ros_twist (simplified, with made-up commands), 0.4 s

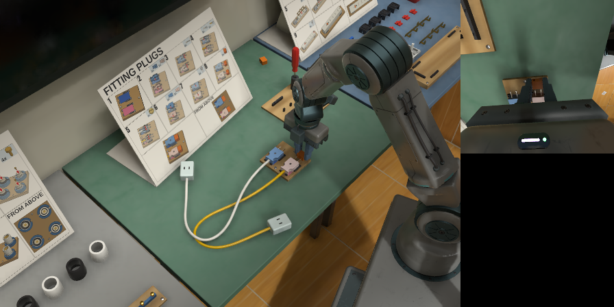R 430 -164 788, 0 0 -100, -95 31 0, 21. Base. Camera 147 788 1932, 30 -57 -76, -90 -44 -2

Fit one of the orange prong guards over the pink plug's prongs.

twist: {linear: {x: 0.005, y: 0.011, z: 0.000}, angular: {x: 0.00, y: 0.00, z: 0.00}}
gripper: {position: 0.000}
cmd_vel: {linear: {x: 0.000, y: 0.000}, angular: {z: 0.000}}
